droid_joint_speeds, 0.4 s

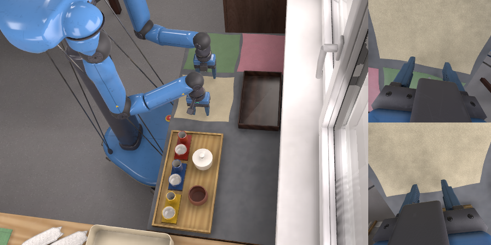R joints -21 -8 113 0 -105 -68, 364 -107 34, 0 0 -100, 100 -1 0, 51. L joints -22 -7 113 2 -105 -68, 365 95 40, 0 -3 -100, -100 0 0, 64. Torso joints 641. Base. Camera 646 -1025 1479, -20 50 -84, 98 15 -14

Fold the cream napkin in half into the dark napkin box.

[0.00, 0.00, -0.10, 0.00, 0.09, 0.00, 0.46, -0.04, 0.01, -0.13, -0.06, 0.10, 0.02, 0.43, 0.000, 0.000, 0.000, 0.000]
